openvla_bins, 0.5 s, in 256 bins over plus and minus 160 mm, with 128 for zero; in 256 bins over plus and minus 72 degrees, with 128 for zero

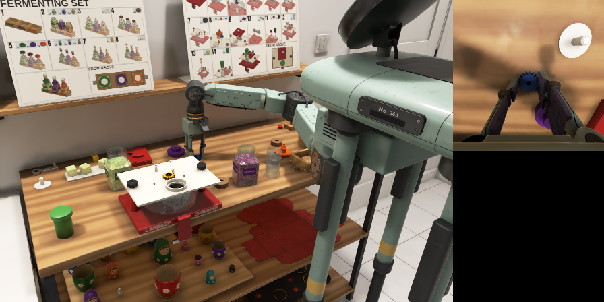R -116 13 1359, -3 90 44, -85 21 -48, 35. Base. Camera 632, 3 -90 -44

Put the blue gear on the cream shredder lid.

128 128 128 128 128 128 0 128 128 128
